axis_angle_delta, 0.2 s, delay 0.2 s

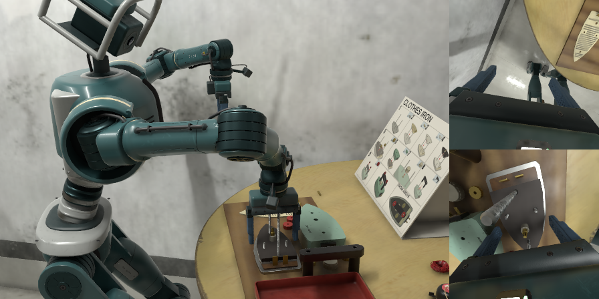R 414 -146 827, 0 0 -100, -100 0 0, 98. L 341 297 1009, 0 1 -100, 0 -100 -1, 110. Base. Camera 203 -1235 1467, 9 93 -35, 99 -10 -4

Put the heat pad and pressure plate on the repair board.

right position: 0.0 0.0 -1.4; rotation: 0.69 -0.72 0.03 0.2
left position: 0.0 0.0 0.0
base: 0.0 0.0 0.0
